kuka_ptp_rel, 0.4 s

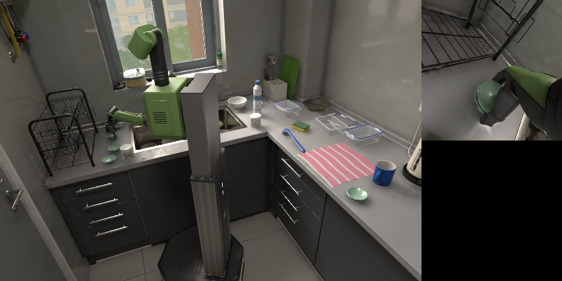R joints 37 20 58 -64 27, 660 -393 845, -1 0 -100, 82 -57 -1, 75, tips 15 2 124, 24 92 125, 6 91 125, -10 40 66. Torso joints 728. Base. Camera -416 1022 1710, 23 -83 -51, -97 -22 -8

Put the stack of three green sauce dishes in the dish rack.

GRIP(57.0)
SET_thumb({thumb_x 0.7, thumb_y 16.3, thumb_z -1.3})
SET_index({index_x -0.6, index_y -11.0, index_z 0.7})
SET_middle({middle_x -0.1, middle_y -9.0, middle_z -0.9})
SET_ring({ring_x 0.0, ring_y -0.1, ring_z -4.8})
